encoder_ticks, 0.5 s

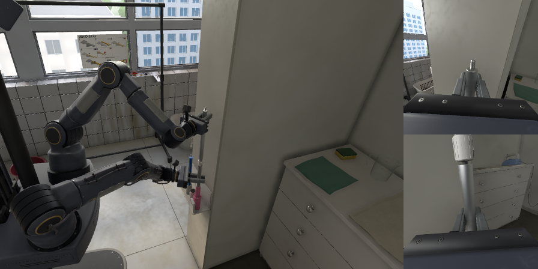R joints -32 110 11 43 45 -78 -46, 648 140 809, 96 -26 -9, -26 -97 1, 19. L joints -29 48 -4 88 66 -83 -54, 644 157 1164, 74 68 -1, 68 -74 0, 19. Torso joints 545. Base. Camera 344 -795 1715, 24 80 -55, 97 -24 7
1679,3295,2173,2534,2556,1162,1524,19,1717,2595,2005,3055,2804,1106,1435,19,545,0,0,2048

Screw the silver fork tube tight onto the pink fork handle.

1725,3183,2060,2778,2312,1275,1736,11,1791,2457,1993,3249,2478,1347,1600,9,545,0,0,2048
